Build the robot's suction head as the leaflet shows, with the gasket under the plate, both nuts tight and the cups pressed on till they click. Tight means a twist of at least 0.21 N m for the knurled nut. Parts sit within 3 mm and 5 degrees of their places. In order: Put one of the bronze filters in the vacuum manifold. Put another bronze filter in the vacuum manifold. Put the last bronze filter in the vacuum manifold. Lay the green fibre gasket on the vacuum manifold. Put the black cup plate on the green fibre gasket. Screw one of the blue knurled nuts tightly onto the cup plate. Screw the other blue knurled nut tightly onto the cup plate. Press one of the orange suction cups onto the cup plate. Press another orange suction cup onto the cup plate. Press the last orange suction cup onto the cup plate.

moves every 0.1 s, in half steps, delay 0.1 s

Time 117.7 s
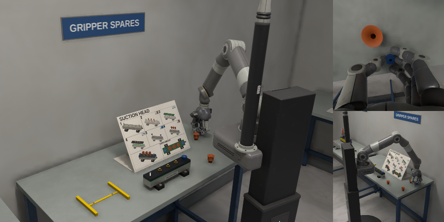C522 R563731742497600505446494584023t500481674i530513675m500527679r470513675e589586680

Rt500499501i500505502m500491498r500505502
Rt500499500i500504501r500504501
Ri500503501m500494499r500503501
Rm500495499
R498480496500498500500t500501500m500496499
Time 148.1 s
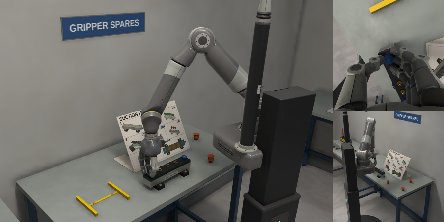C522 R488715594500600500483500599023t500477676i530513676m500523678r470516676e539561603

R499498506500602500500t500506498i500503501m500494498r500503501
R499498506500602500500t500505498i500503501
R500498504502602500500t500507498i500502501
R500498504502602500500t500509497m500493498
R500500504500600500500t500510497i500499500r500499500
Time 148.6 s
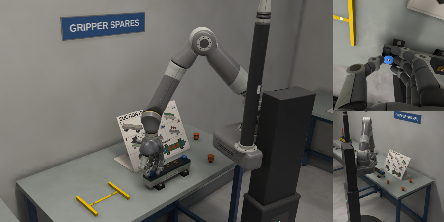C522 R488715594500600500566500575024t500476676i530516677m500523678r470518677e539561595

R502500504500600500500
R502498504500598500500m500492498
R502498502502562500500t500508497
R502500502502520500500t500507498m500493498r500501500
Rt500505498i500501500m500494498
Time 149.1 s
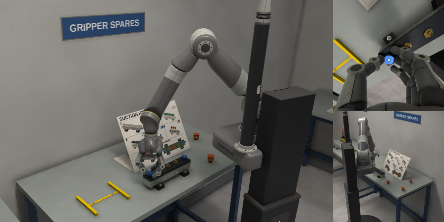C522 R488715594499600500600500509023t500477676i530515677m500524678r470517677e539562584

R502498502500500500500
Rt500504499m500495499r500501500
R502500502500500500500t500502500m500498500
R502500502500496500500t500499500m500501500
R502500502500462500500t500498500i500502500m500502500r500502500
R502500500500420500500t500497500i500503500m500503500r500503500e500496540
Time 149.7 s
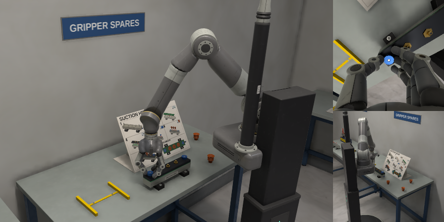C522 R488715594499600501599501513026t500476676i530516677m500525679r470519677e539562584

R502500500500400500500t500496500i500505500m500504500r500504500
R500498500500398500500t500494500i500509501m500504500r500507501
R500500498500398500500t500495499i500509501m500501500
R500500500500398500500t500497499i500507501r500505501
R502500502498400498500t500500499
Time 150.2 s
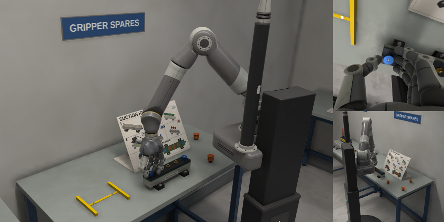C522 R488715594499600500547500588036t500469676i530525678m500529679r470526678e539561594

R502500500498400498500t500501500
R500500500500398500500i500501500
R500500500500398500500i500501500
R500500500498398500500e499506548
R500500502498400500500
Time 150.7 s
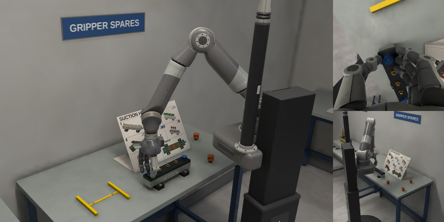C522 R488715594500600500451500587035t500470676i530528678m500528679r470527678e539562605

R500500502500400500500
R502500498500398500500
R502500498500398500500
R500500502500400500500
R500500502500400500500
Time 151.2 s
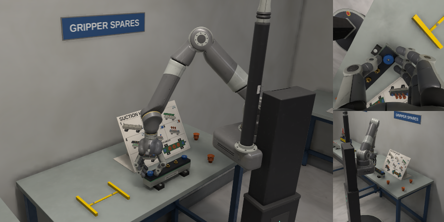C522 R488715594500600500400500498035t500470676i530528678m500528679r470527678e539564618

R500500500500398498500e501516544
R500500500500398498500
R500500500498400500500
R500500498498398500500
R502500500500398500500
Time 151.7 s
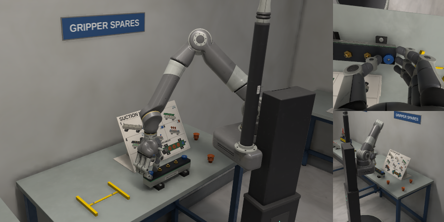C522 R488715594501600500447500415035t500470676i530528678m500528679r470527678e539569629

R500500500500398500500
R500500500500398500500
R500500500500398500500
R502500500500400500500
R502500500500400500500
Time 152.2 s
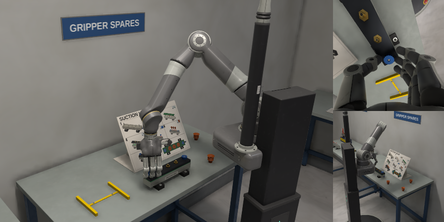C522 R488715594500600500533500406035t500470676i530528678m500528679r470527678e539572634

R500500500500402500500
R500500500500404500500
R500500500500404500500
R500500500500432500500
R500500500500474500500
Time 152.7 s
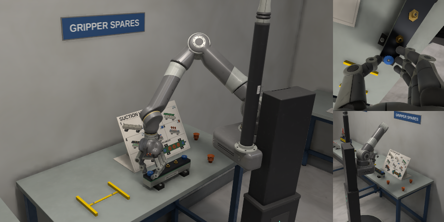C522 R488715594500600501595500469035t500470676i530528678m500528679r470527678e540575640

hold
hold
Rt500502500i500498500m500497500r500498500
R500500500500502500500t500510500i500490500m500489500r500490500
R500500500500504500500t500512500i500488500m500488500r500488500
R502500500500512500500t500503499i500499499m500498499r500499499
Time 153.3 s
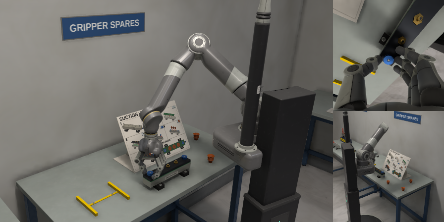C522 R488715594500600501596500473027t500474676i530523678m500524679r470523678e540576640

R502500500500546500500t500510495i500499498m500494496r500498498e498474464
R500500500500582500500t500520490i500495496m500487494r500495496e496462441
R498498498500598502500t500527487i500489496m500484494r500489495
R500498500500602500500t500524489
R502498498500604500500t500524489i500492498m500480494r500492498
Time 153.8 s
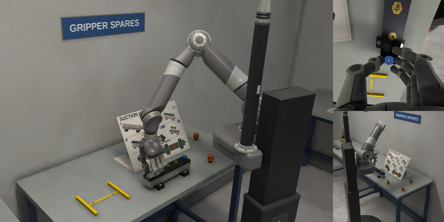C522 R488715595500600501569501427022t500479674i530516675m500524678r470515675e539570632

R503498494500606500500t500523490m500478493
R501496494500606500500m500476492
R499498494500606500500i500498500r500498500
R497498494502606500500t500523490i500498500m500475492r500498500
R497498494502606500500
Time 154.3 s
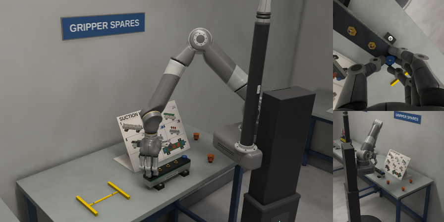C522 R488715595501600500473500404021t500481674i530508673m500526678r470507673e539566623

R494498495500606502500r500498500
R494498497500606502500t500524489i500499500m500475492
R492498497500606500500
R492498499500608500500
R492498501502608500500t500525489i500499500m500474491r500499500
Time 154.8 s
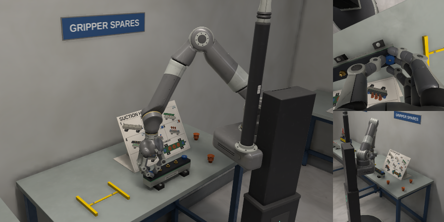C522 R489715594501600499404501474021t500481674i530506673m500525679r470505673e539563613

R492498503502606500500
R493498505500606500500
R493498505500608502500
R495500508502608500500
R495500508502606500500
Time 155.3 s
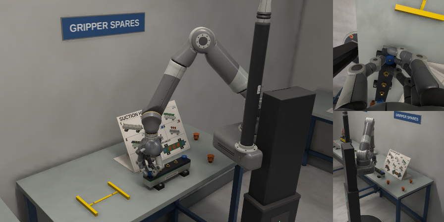C522 R488715593500600499428501570021t500481675i530505673m500525679r470504673e539561601

R497500510502606500500
R499498510500608500500
R501500510500608500500t500524489
R501500510502608500500
R503500510502608500500
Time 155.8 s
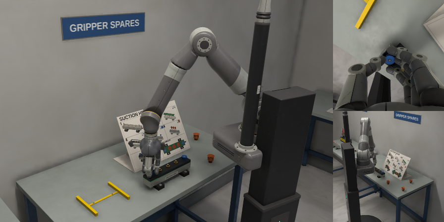C522 R488715593499600499523501597021t500481675i530505673m500525679r470504673e539561590

R505500509500606498500
R505502509500572498500t500522490r500501501
R505504509502530498500
R510506503
R509510495500500498500t500516493m500480494r500499500
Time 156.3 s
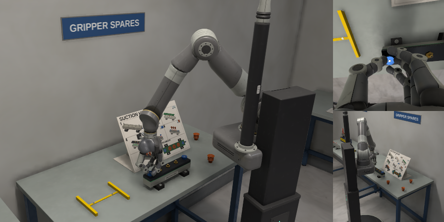C522 R487714595499600500583501556011t500489671i530505673m500523679r470505673e540562581

Rt500514494i500501501m500481494r500501500
Rt500513495m500481494
Rt500511495i500502501m500481494
Rt500506497i500505501m500485495r500505501
R509510495500496496500t500494501i500513503m500495497r500514503
Rt500483503i500519504m500503498r500520504
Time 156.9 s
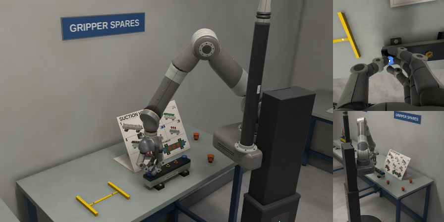C522 R487713595498600500583502555011t500489672i530507674m500523679r470506674e540561580

R509510495500494498500t500481504i500517503m500505499r500518503
Rt500479505m500506500
R504510496500494496500t500480505m500504500
R502504500500486496500
R502500502500476498500t500499500
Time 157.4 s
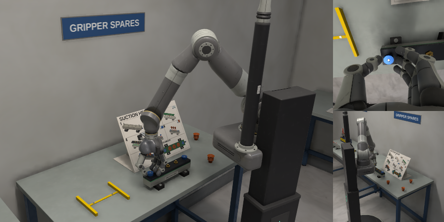C522 R488715594500600501580500560038t500467676i530527678m500528678r470527678e539562580

R502500502500470498500t500504499
R500500500502468498500m500499500
R500500500502468498500
R500500498502468498500t500502500
R500500500502468498500
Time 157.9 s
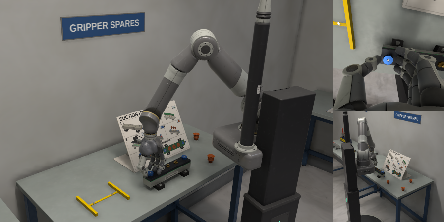C522 R488715594501600502560498580036t500469676i530527678m500528678r470528678e539562582

R500500500502470498500
R502500500502470498500
R502500498502470498500
R500500500502480500500
hold
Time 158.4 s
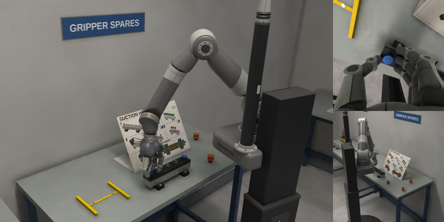C522 R488715594501600505534495594035t500470676i530528678m500528678r470528678e539562583

hold
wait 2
R502498498
hold
R502500500
hold
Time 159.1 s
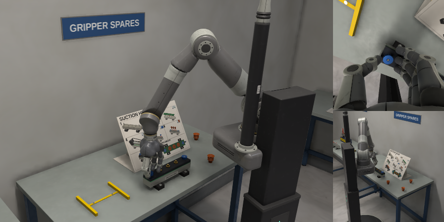C522 R488715594501600505533495594035t500470676i530528678m500528678r470528678e539562583

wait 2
Rt500507500i500494500m500494500r500494500
R500500502500502500500t500512500i500489500m500489500r500489500
Rt500512500i500489500m500489500r500489500
R502500502500506500500t500502499i500501500m500501500r500502500
R502500502500516500500t500512494i500500498m500496497r500500498
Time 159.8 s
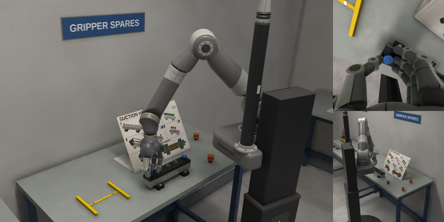C522 R488715594501600505535495594025t500475677i530518678m500523679r470518678e539562583

R502500502500528500500t500523488i500495496m500489494r500495496
R500500502500534500500t500528486i500489495m500486494r500489495
R502498504500534500500t500525488i500491497r500491497
R503498506500534498500t500524489i500493498m500481494r500493498
R505500507500534498500t500522491m500480494r500496500
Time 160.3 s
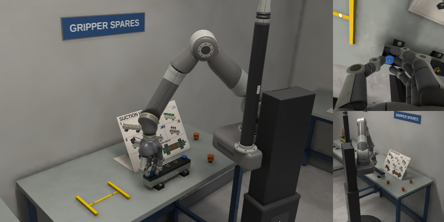C522 R487715593502600504556496583021t500481673i530512673m500525678r470512673e539562580

R507506507500536500500t500517493i500498500m500484495
R506508505502534500500t500514494
R503510506502520498500m500487497
R501510506500508498500m500488497
Rt500515493
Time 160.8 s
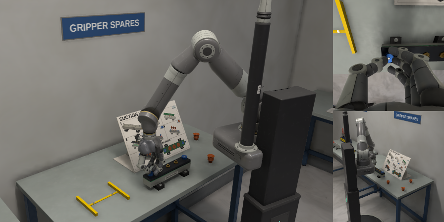C522 R488713593503600503576495564009t500487671i530508673m500519676r470508673e540563577

R503512506
Rt500516493
Rt500508497i500504502m500492499r500504502
R503512506500500500500t500494502i500513504m500501501r500513504
R503512506500498500500t500484504i500519505m500508502r500518505
Rt500482504m500509502r500516503
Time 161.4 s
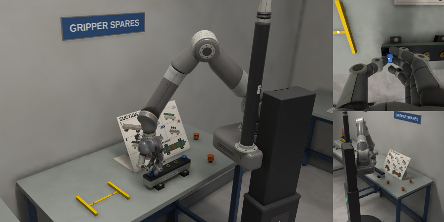C522 R488713594503600503576496565010t500486672i530515676m500519676r470515676e540563578

R502512504502498498500t500480505m500511503
R498512502502494498500t500479505m500505501
R496512500500484500500t500478506m500501500
R494514497500472500500t500476506
R498514498502466498500t500480504
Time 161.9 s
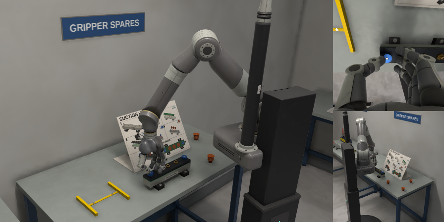C522 R488713594502600503572496570031t500475674i530527678m500529679r470528678e540562579

R500502500500464500500t500501500
R502498500500464502500t500509499
R500498502500464502500t500511498
R500500500498466500500
R500502500498466500500
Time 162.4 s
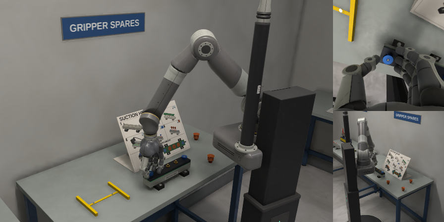C522 R488715594501600504541496591038t500467676i530527678m500528678r470528678e539562583

R502500502500466500500e499496524
R502500502500470500500
R500500502498478500500
R500500500498484500500
Rt500501500
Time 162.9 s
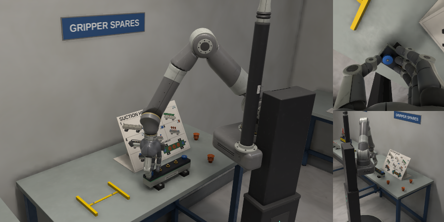C522 R488715594500600503516497599036t500469676i530527678m500528678r470528678e539561588

hold
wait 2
Ri500499500m500499500r500499500
Rt500509500i500490500m500491500r500491500
R500500500500502500500t500512500i500488500m500488500r500488500
Rt500508500i500494500m500489500r500489500
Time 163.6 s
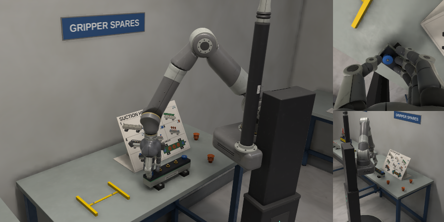C522 R488715594500600503513497599033t500471676i530526678m500527678r470526678e539561588

R502502502502504500500t500504498i500501499m500500499r500501499
Rt500512494i500499497m500495496r500500497
R502502502500502500500t500521490i500493496m500490494r500496496
R502502502500502500500
R502500504t500521492i500492498m500486496r500493499
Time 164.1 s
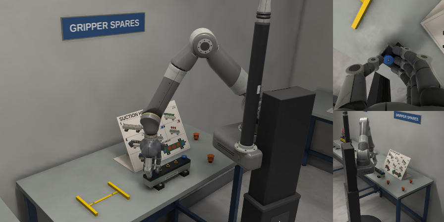C522 R488715594500600503515497599024t500476675i530516675m500524677r470517675e539561587

R501498506m500485496
Rm500484496r500497500
R501498508500504500500m500483495r500498499
R501498508500516500500
R501498508500528500500t500520492r500499500
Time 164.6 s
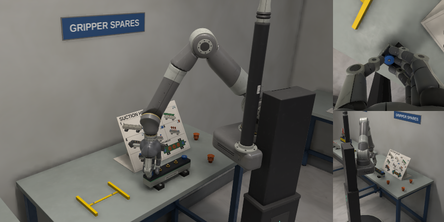C522 R488715593500600503516497599024t500477675i530510674m500525678r470511674e539562587

R501500506500534500500
R501498508500536500500
R499498508500536500500
R499498510500534500500
R501500508500534500500t500520492i500498500m500482495r500499500
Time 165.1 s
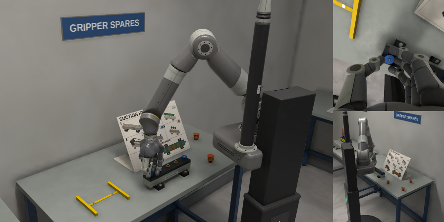C522 R488715593501600503547497588022t500478675i530509674m500524678r470510674e539562583

R503500508500534500500
R503500508502522500500
Rm500482494r500499500
hold
hold
